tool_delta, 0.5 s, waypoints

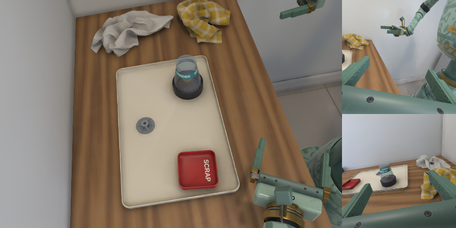R 243 586 732, -97 7 -24, -24 -3 97, 110. L 191 581 261, 32 7 94, 95 0 -32, 110. Base. Camera 766, -8 84 53, 100 9 0

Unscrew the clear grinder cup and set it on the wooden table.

R501500500 L500500500 B543453500
